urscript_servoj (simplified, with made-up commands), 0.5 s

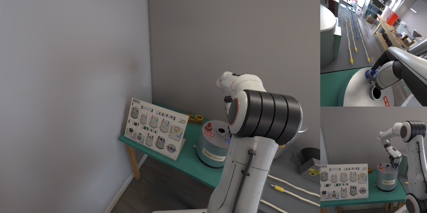R joints 21 22 90 -66 121 102, 468 -268 239, -1 -2 -100, -94 -33 1, 7, tips 19 46 175, 22 85 178, 10 64 89, -14 61 79, -31 59 72. Torso joints 467. Base. Camera 28 153 787, 79 -3 -61, -4 -100 0
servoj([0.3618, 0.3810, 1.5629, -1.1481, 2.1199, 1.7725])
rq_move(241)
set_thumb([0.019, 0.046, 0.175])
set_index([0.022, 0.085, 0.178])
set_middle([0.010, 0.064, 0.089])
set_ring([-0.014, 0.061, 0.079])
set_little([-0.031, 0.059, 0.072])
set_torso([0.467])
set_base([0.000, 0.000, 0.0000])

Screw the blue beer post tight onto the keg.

servoj([0.4540, 0.5066, 1.3752, -1.1174, 2.4090, 1.9394])
rq_move(255)
set_thumb([0.027, 0.056, 0.173])
set_index([0.024, 0.073, 0.174])
set_middle([0.009, 0.063, 0.090])
set_ring([-0.014, 0.062, 0.079])
set_little([-0.030, 0.059, 0.073])
set_base([0.000, 0.000, -0.0003])
